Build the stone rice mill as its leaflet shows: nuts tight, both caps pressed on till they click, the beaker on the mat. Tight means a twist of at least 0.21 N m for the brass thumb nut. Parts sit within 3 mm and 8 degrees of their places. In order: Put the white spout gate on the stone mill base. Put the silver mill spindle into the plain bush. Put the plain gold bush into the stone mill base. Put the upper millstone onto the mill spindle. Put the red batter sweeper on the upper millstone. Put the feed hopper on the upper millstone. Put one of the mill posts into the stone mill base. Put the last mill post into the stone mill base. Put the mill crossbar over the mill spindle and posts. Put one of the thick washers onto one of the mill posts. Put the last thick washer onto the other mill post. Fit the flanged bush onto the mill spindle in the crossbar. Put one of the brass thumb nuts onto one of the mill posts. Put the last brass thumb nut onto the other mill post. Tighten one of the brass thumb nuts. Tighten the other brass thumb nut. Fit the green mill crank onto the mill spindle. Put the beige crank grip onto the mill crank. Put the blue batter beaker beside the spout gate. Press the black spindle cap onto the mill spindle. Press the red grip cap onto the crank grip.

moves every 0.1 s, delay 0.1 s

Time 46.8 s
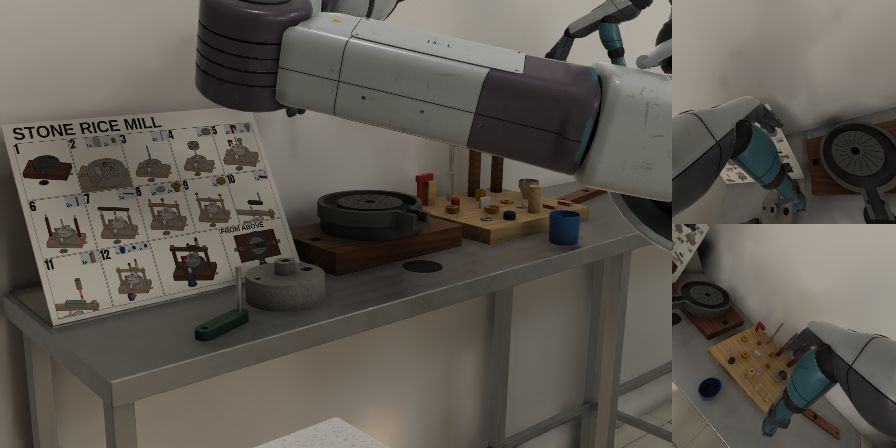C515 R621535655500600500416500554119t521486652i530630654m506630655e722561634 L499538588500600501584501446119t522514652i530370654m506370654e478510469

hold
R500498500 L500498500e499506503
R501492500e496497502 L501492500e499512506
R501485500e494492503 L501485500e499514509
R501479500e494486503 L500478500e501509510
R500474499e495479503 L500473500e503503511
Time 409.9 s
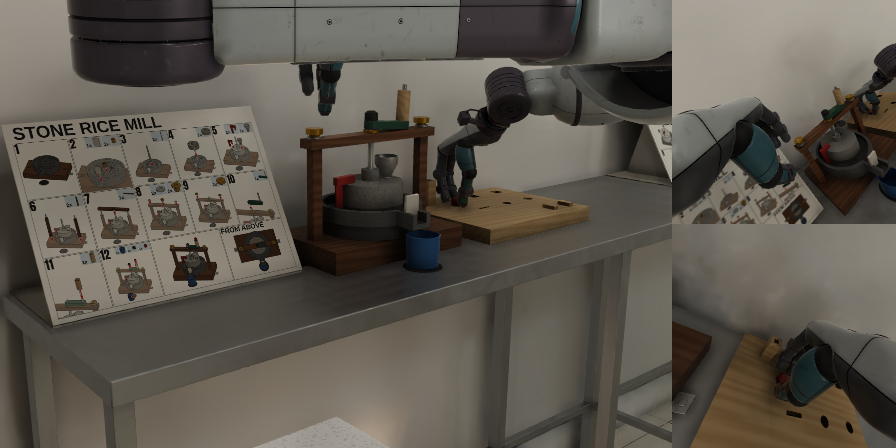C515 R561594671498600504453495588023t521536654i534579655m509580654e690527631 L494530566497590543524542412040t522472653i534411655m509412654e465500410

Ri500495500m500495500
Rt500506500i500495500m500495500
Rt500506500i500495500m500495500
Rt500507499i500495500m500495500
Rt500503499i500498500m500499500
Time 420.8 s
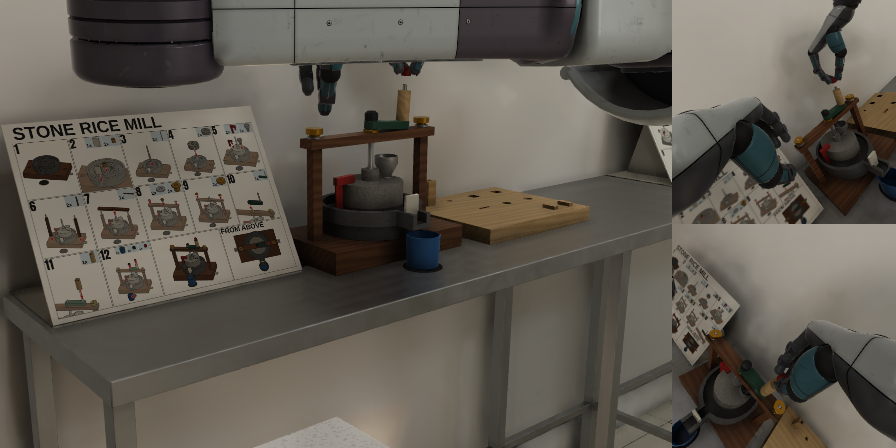C515 R531524626492600498412494547006t521544653i534570655m509571654e669504638 L494530566497590543524542412040t522472653i534411655m509412654e465500410

hold
R500503500500499501500
R500505500
R500507500
R500506500
R500505500
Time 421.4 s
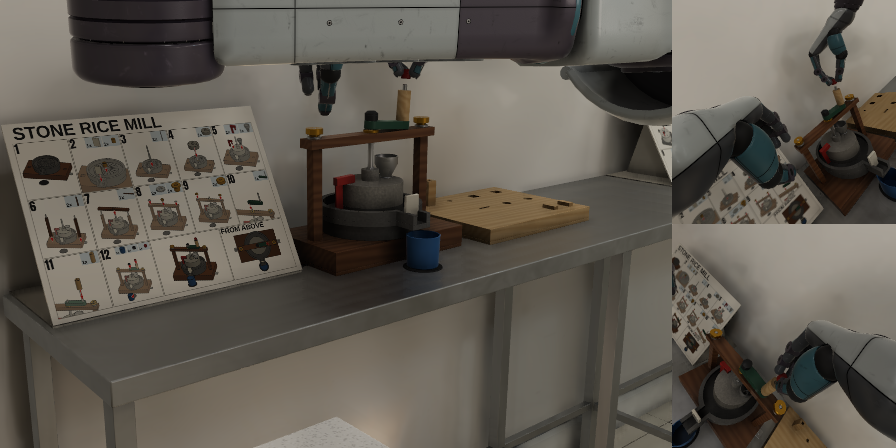C515 R531526626491600497412493547006t521544653i534570655m509571654e669505638 L494530566497590543524542412040t522472653i534411655m509412654e465500410

R500504500
hold
R500502500
R500501500
Rt503523492i497486494
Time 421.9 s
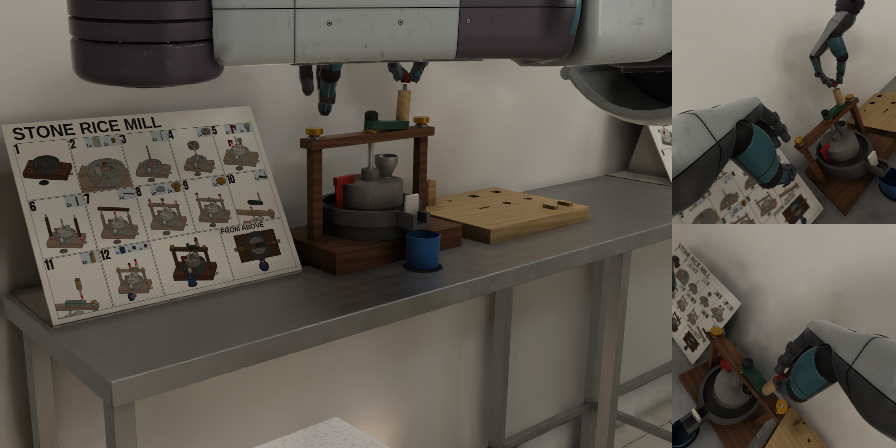C515 R531527626491600497412493547006t521544653i534570655m509571654e670506638 L494530566497590543524542412040t522472653i534411655m509412654e465500410

hold
hold
hold
R500501500
R500502500
R500503500
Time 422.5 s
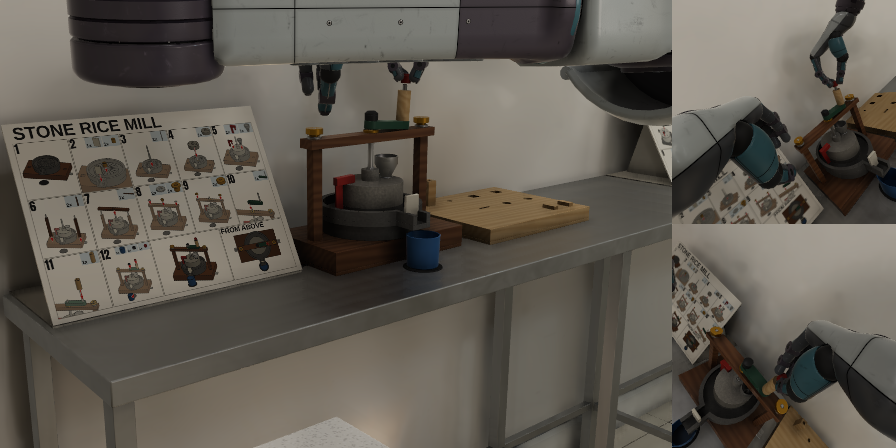C515 R531527626491600497412493547006t521544653i534569654m509571654e670506638 L494530566497590543524542412040t522472653i534411655m509412654e465500410

R499503500
R499503500
R500504500
R500505500
R500500500
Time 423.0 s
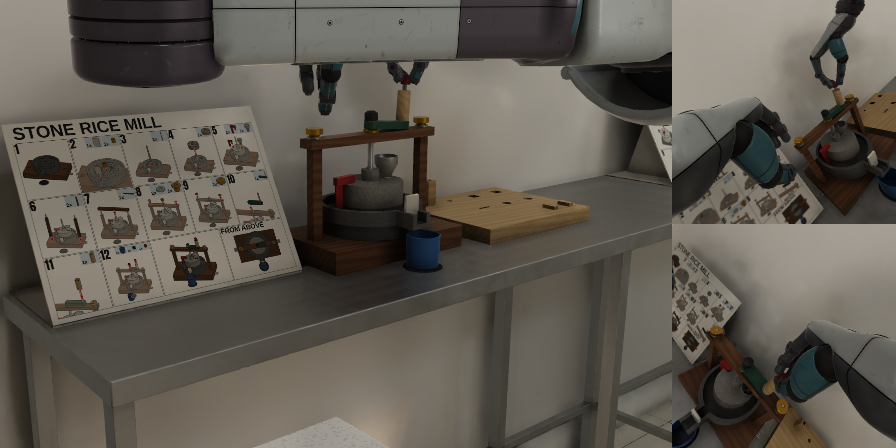C515 R531528626490600498412493547006t521544653i534569654m509571654e670506638 L494530566497590543524542412040t522472653i534411655m509412654e465500410

hold
hold
hold
hold
hold
hold
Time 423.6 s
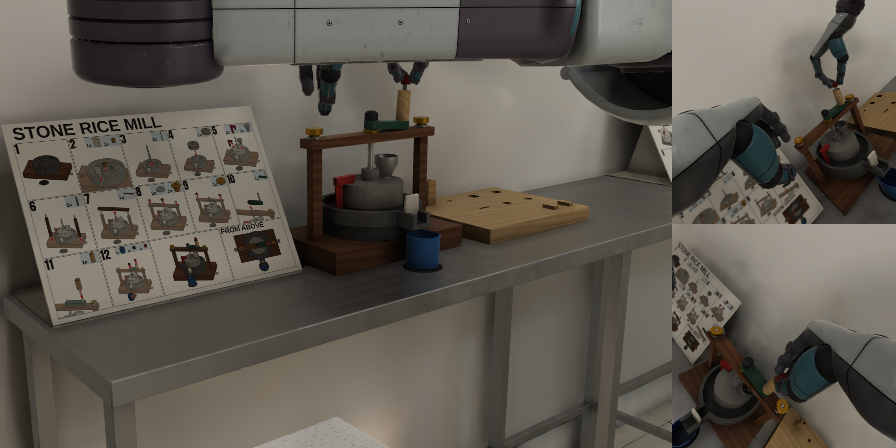C515 R531528626491600497412493547006t521544653i534569654m509571654e670506638 L494530566497590543524542412040t522472653i534411655m509412654e465500410

R500502500
hold
R500503500
R499504500
hold
hold
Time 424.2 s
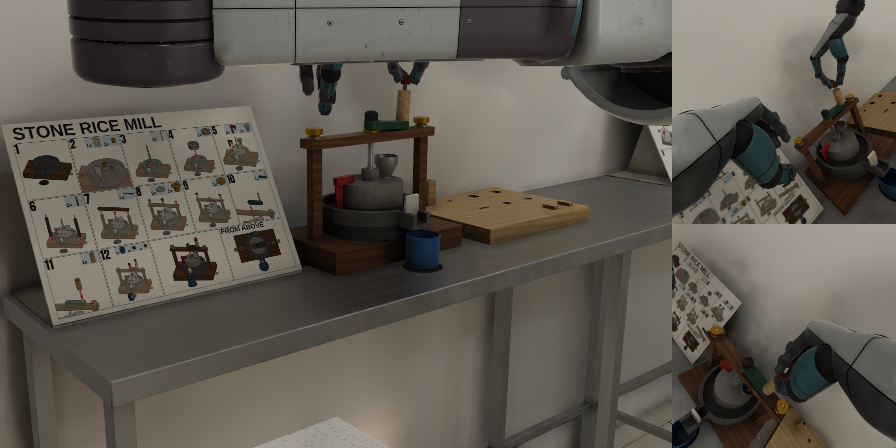C515 R531528626490600498412493547006t521544653i534569654m509570654e670506638 L494530566497590543524542412040t522472653i534411655m509412654e465500410

R500504500
hold
hold
R500502500
R500501500
R499499501
R499498501
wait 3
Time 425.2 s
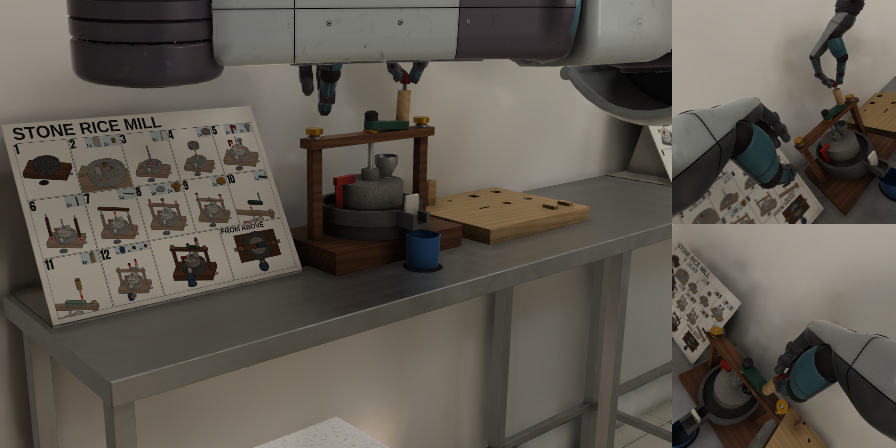C515 R531528626491600497412493547006t521544653i534569654m509571654e669506638 L494530566497590543524542412040t522472653i534411655m509412654e465500410

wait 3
R500502500
hold
R500503500
R500503500
R500504500
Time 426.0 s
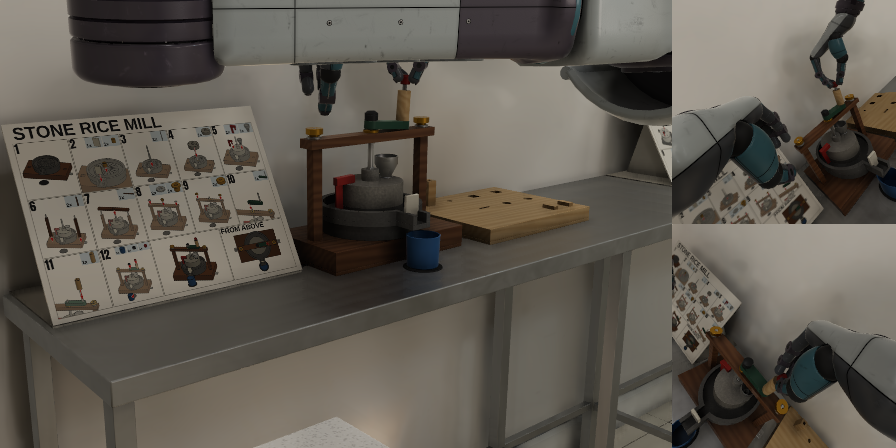C515 R531528626491600498412493547006t521544653i534569654m509571654e669506638 L494530566497590543524542412040t522472653i534411655m509412654e465500410

hold
R500500500t503524491m499491496
hold
hold
hold
R500501500
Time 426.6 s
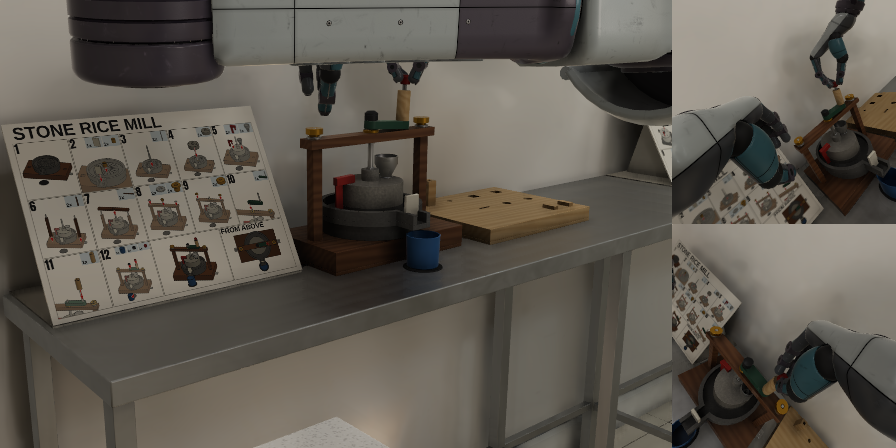C515 R531528626491600497412493547005t521544653i534569654m508571654e669506638 L494530566497590543524542412040t522472653i534411655m509412654e465500410

hold
hold
R500500501 L505503505500498500500
R500499501 L514508512500494500500
R500498501 L526515522500489500500
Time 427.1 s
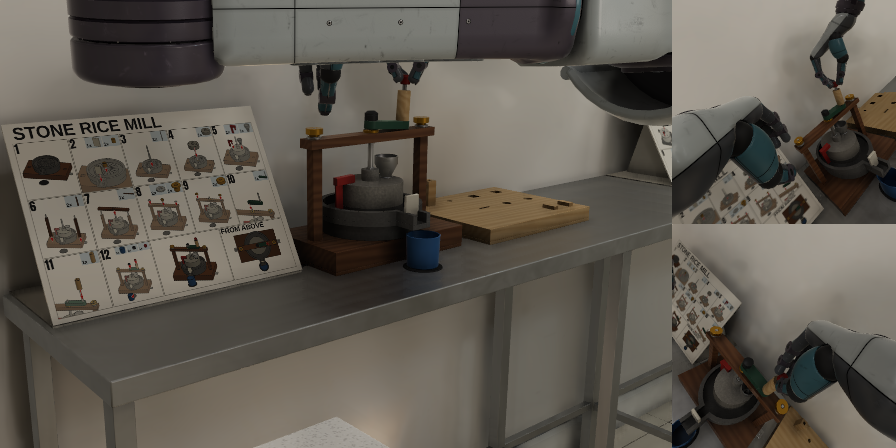C515 R531528626491600498412493546005t521544653i534569654m508571654e669506638 L495530566497590543525542413040t522472653i534411655m509412654e464501411

L536521530500485500500
R500499501 L541523535500483500500e484520588
L542523535500483501500e491522598
R500499500 L541521534500483501500e499521602
L542522533500483501500e507524603
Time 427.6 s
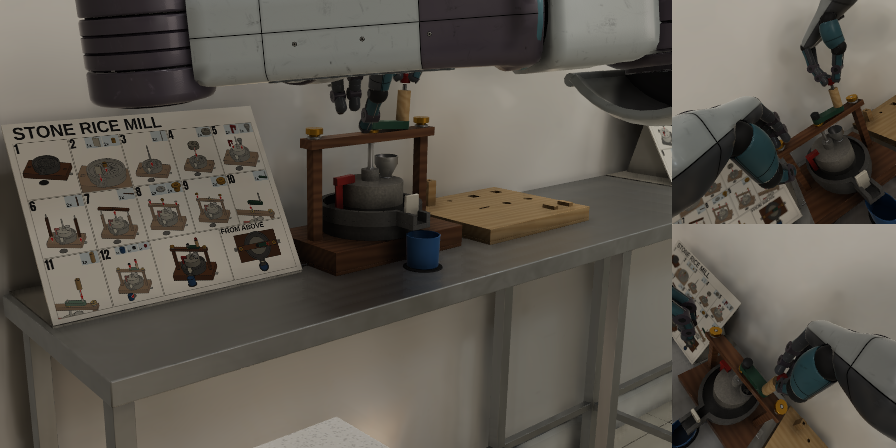C515 R531527626491600497412493547005t521544653i534569654m508571654e669506638 L510540580488590541545542421040t522472653i534411655m509412654e457509444

L539520531500483501500e515523599
L534518528500485501500e520521586
L528515523500488501500e520515568
L520511516499492501500e517510548
L512506509500495501500
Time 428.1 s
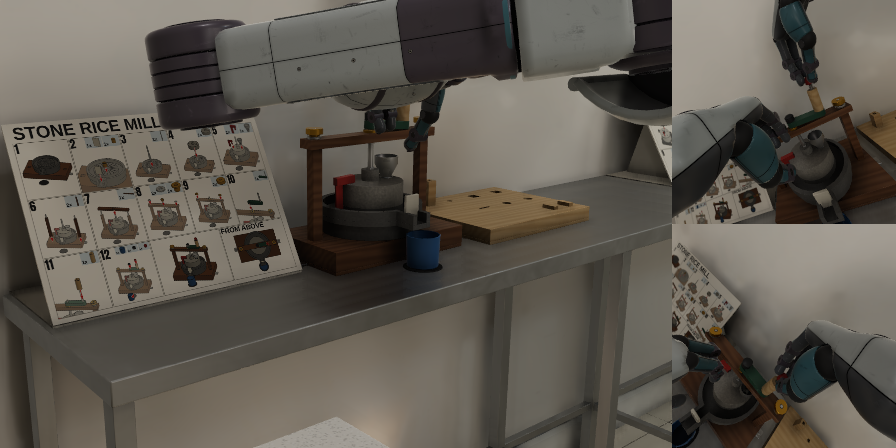C515 R531527626491600497412493547005t521544653i534569654m508571654e669506638 L528549594479590537564542435040t522472653i534411655m509412654e464519487

L505504503
hold
L500500500
hold
hold
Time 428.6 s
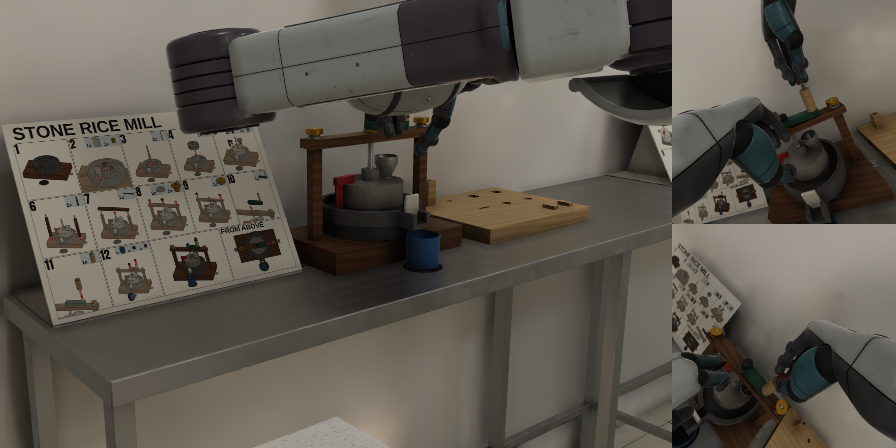C515 R531527626491600497412493547005t521544653i534569654m508571654e669506638 L531551596476590536566542438040t522472653i534411655m509412654e467521494

hold
R500500501
hold
hold
hold
R500501500
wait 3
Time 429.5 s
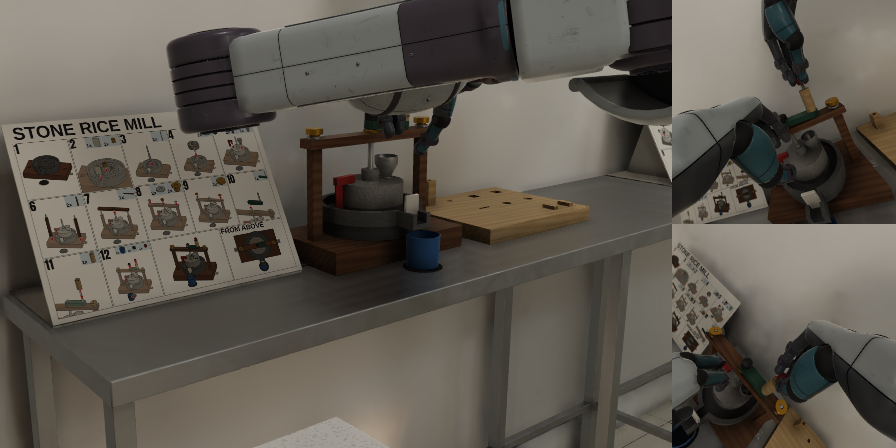C515 R531527626491600497412493547005t521544653i534569654m508571654e669506638 L531551597476590536566542438040t522472653i534411655m509412654e467521494

hold
R500501500
R500502500
R500503500
hold
R500502500
R500503500
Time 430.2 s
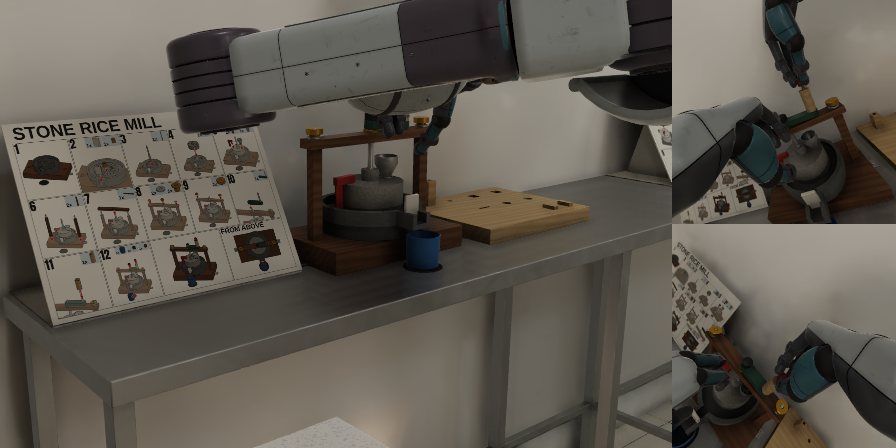C515 R531528627491600497412493547005t521544653i534569654m508571654e669507638 L531551597476590536566542438040t522472653i534411655m509412654e467521494

hold
R500503500
Ri497485494
hold
hold
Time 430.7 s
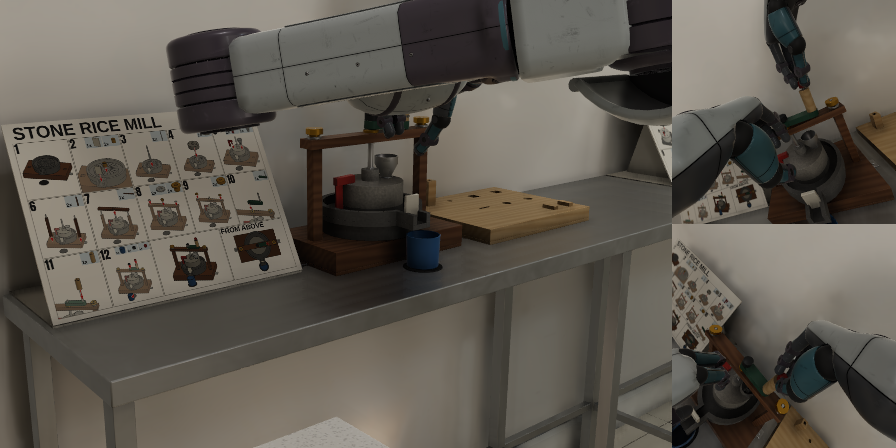C515 R531529627491600497412493547005t521544653i534569654m508571654e670507638 L531551597476590536566542438040t522472653i534411655m509412654e467521494

hold
R500502500
R500503500
R500504500
R499504500
R499505500
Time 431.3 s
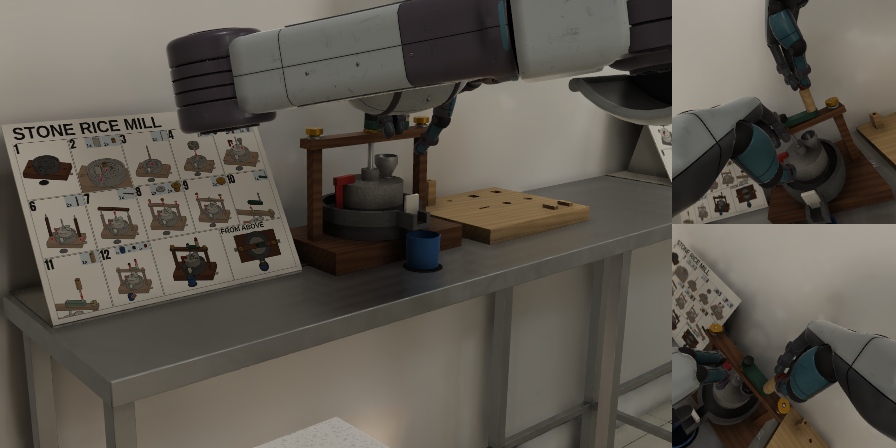C515 R531530626491600497412493547005t521544653i534569654m508571654e670508638 L531551596476590536566542438040t522472653i534411655m509412654e467521494

R499506500
R499507500
R499509500
R499509500
R499510500
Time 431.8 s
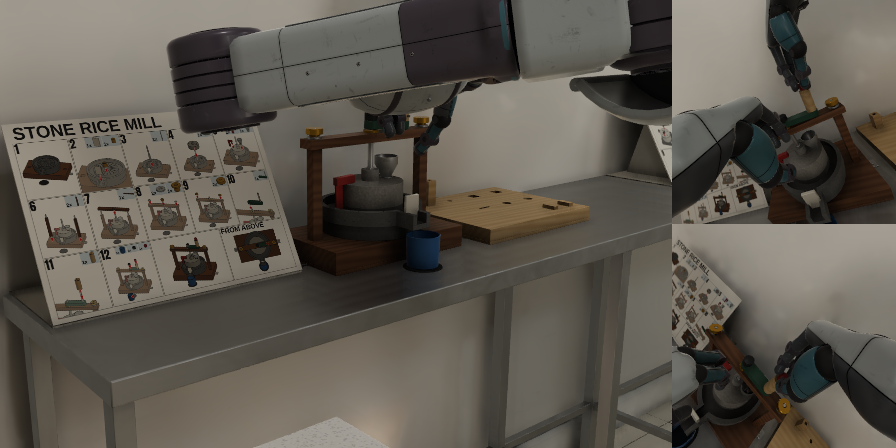C515 R531531626490599498412492547005t521544653i534569654m508571653e670508637 L531551596476590536566543438040t522472653i534411655m509412654e467521494

R499501501500500500500
hold
Rt504526490i498489495m500490495
hold
hold
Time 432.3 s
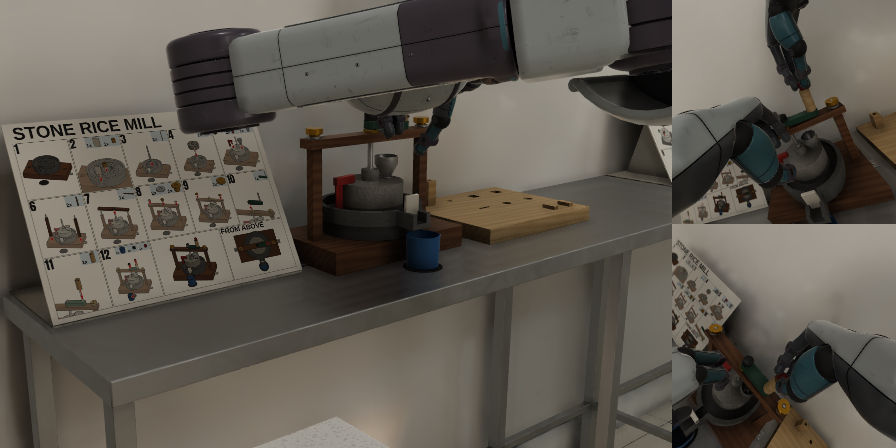C515 R530530627490599498412492547005t521545653i534569654m508571654e670508638 L531551597476590536566542438040t522472653i534411655m509412654e467521494

hold
R500501500500500499500t502519493i497492497m500492496
Rt501506498i499497499m500497499
R500500500t500499500i500499500m499500500
Ri501500500m500501500
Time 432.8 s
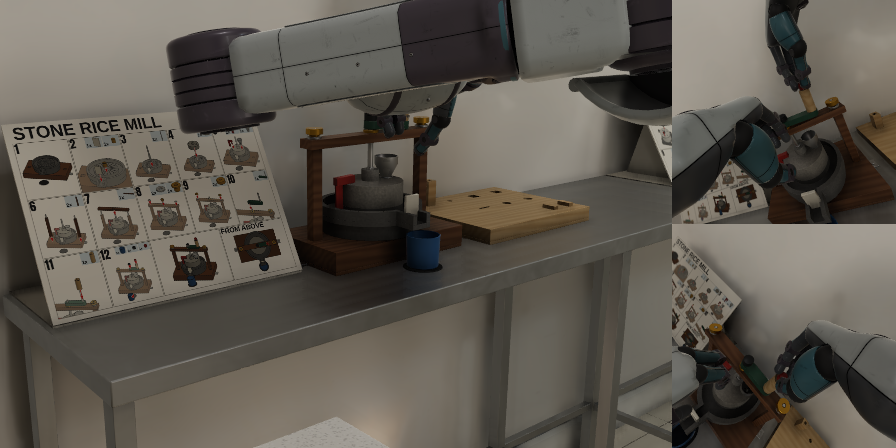C515 R531530627491600498412493547006t521544653i534570654m508572654e669508638 L531551596476590536566542438040t522472653i534411655m509412654e467521494

Rt500499500i500501500
Rm500501500
Rt500498500i500503500m500503500
Rt500493500i500508500m500508500
Rt500489500i500513499m501513500
Rt501492500i499510500m501509500
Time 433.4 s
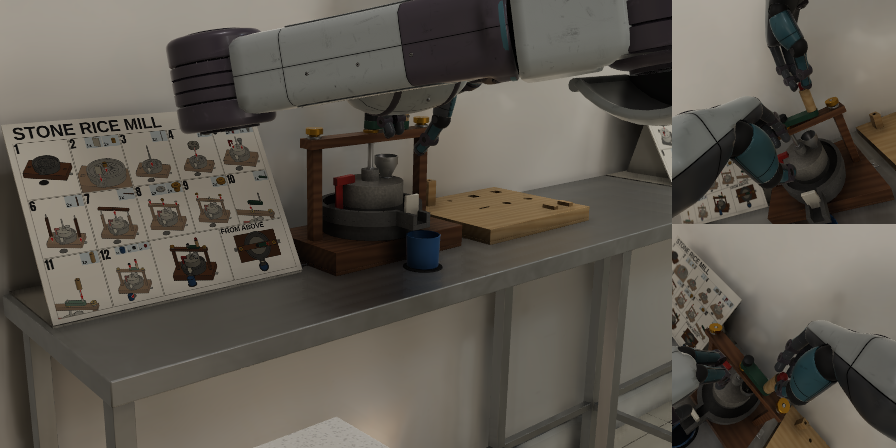C515 R531530627491600498412493547014t521541653i535574654m508576654e669508638 L531551596476590536566542438040t522472653i534411655m509412654e467521494

Ri499505500m501503500
R500496500m500499501 L500496500500501500500t500503500i500497500m500497500
R500486499t500496500i499503500m500502500 L500486500500503500500t500507500i500494500m500493500
R504478498t500493500i500507500m500507500 L497475500500505500500t500510500i500491500m500490500
R514478496500499499500t500490500i500510500m500510500 L490468501500507500500e489477481
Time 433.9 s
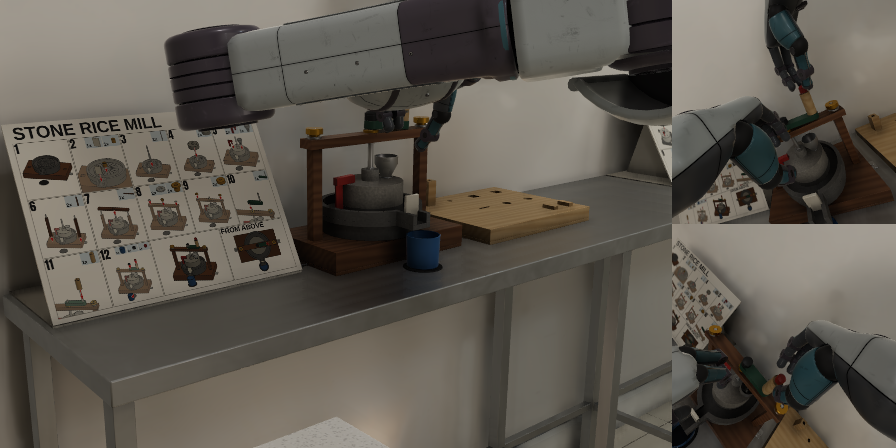C515 R531527627491600498412493547033t521531653i534585654m509585654e669507638 L531547597477590537565543436049t521476653i534407655m509407654e466520494

R527482494501498498500t500488500i500511500m500511500 L481469502500508500500m500496500
R540485492501498497500i500508500m500508500 L473476504500508500500
R548487491501497497500m500505500e542490494 L470486500500508499500
R553488490500497497500e546489491 L471491490501508499500
R554486490500497497500 L473492477501508500500
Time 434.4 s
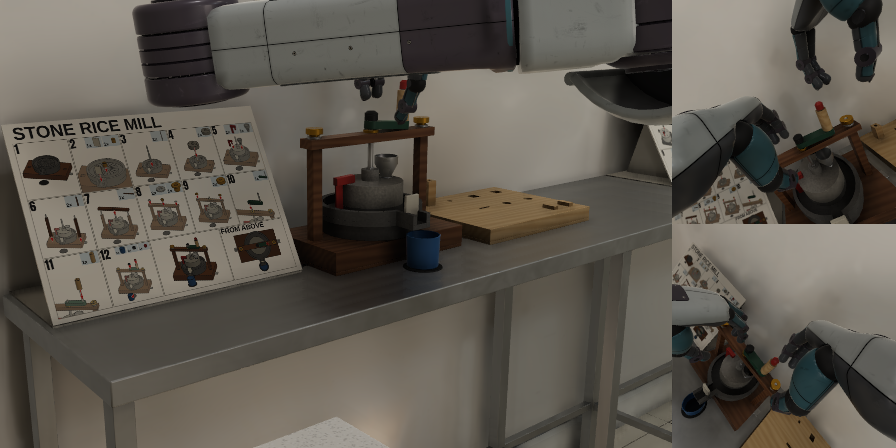C515 R548519623494600499410495543059t521519653i534598654m509598654e680503636 L520536597482590539555542428060t521482653i534402655m509402654e461512480

R554486489500497497500 L475489463501509500500
R551487489501496497500 L476486454500510500500e494486419
R545489490501497497500 L476484450500511499500e500482411
R537491492500498497500 L476484451500511499500e506483409
R526493495499499497500 L475484451500511499500e514485409
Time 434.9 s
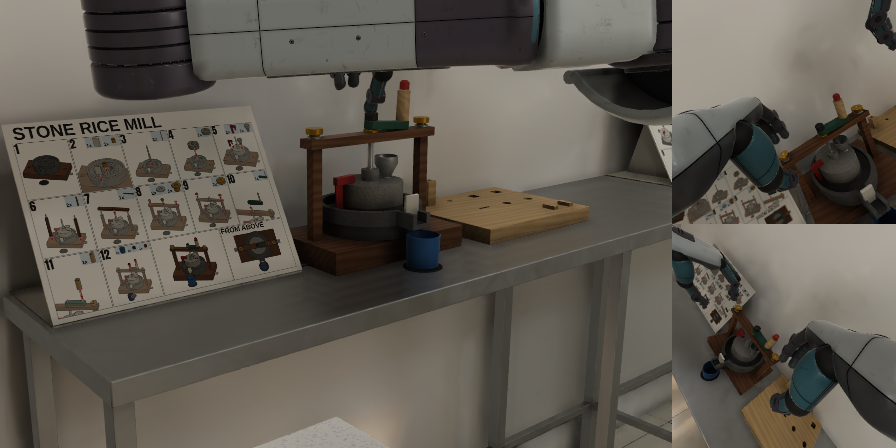C515 R573513618498600501408497539059t521518653i534598654m509598654e704499630 L508530578488590542543543420060t522482653i534402655m509402654e457506445

R516497497499499498500 L475486453500511500500e520487413
L476485456500510499500e524488420
R502500500 L480488461500509499500e525490432
L484489468500507499500e523492447
R500499501500500499500 L487492475500506499500
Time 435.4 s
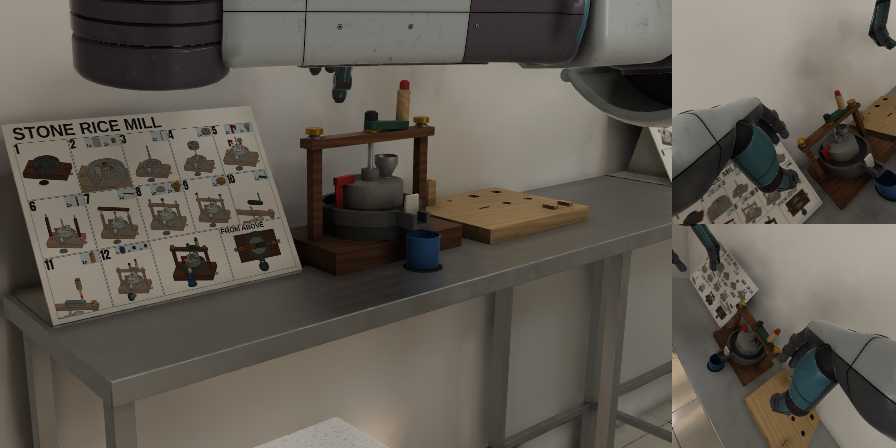C515 R579512617499600501407499538059t521518653i534598654m509598654e710498627 L498523556495590544528543414060t522482653i534402655m509402654e467500404

L491495483499504499500
L494497489499503499500
L497498496
hold
hold
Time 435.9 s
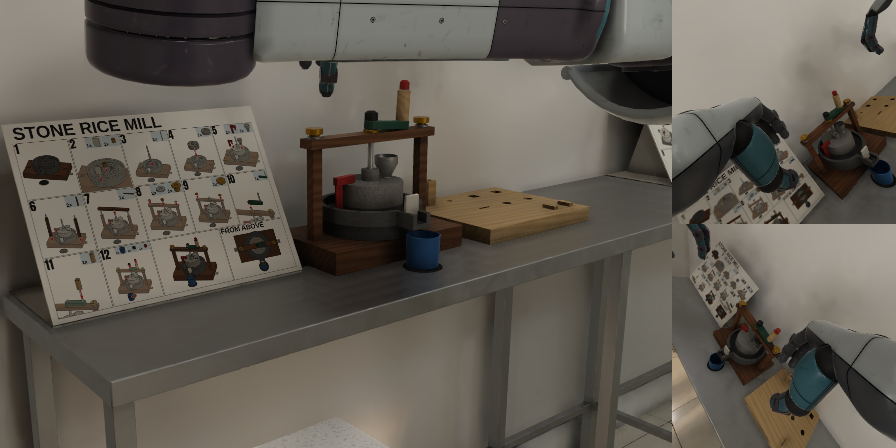C515 R579512617500600501407500537059t521518653i534598654m509598654e710498627 L494520550498590543524543413060t522482653i534402655m509402654e473498392

hold
hold
hold
hold
hold
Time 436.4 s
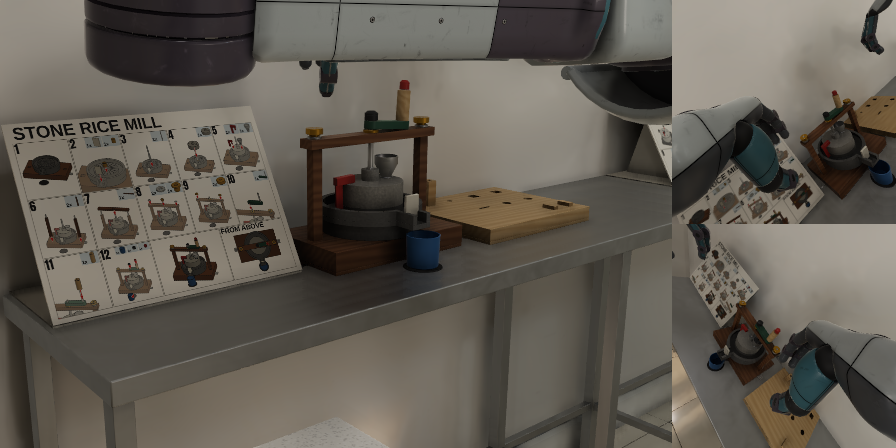C515 R579512617500600501407500538059t521518653i534598654m509598654e710498627 L494520550498590543524542413060t522482653i534402655m509402654e473498392

hold
hold
hold
hold
hold
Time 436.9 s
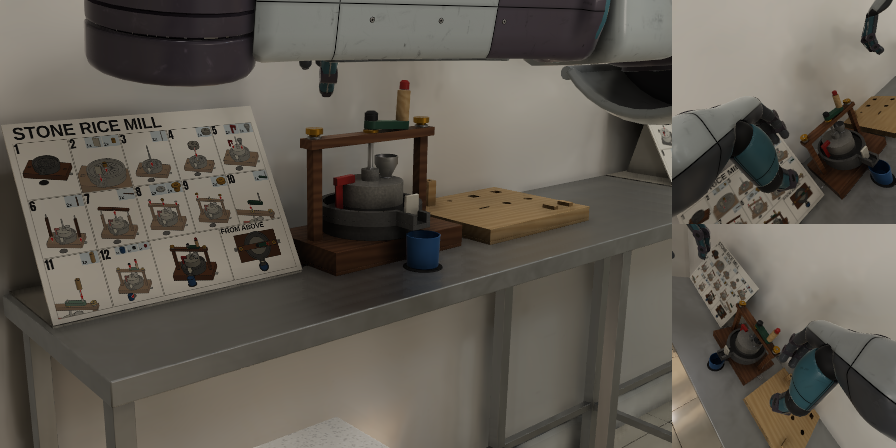C515 R579512617500600501407500538059t521518653i534598654m509598654e710498627 L494520550498590543524542413060t522482653i534402655m509402654e473498392

done
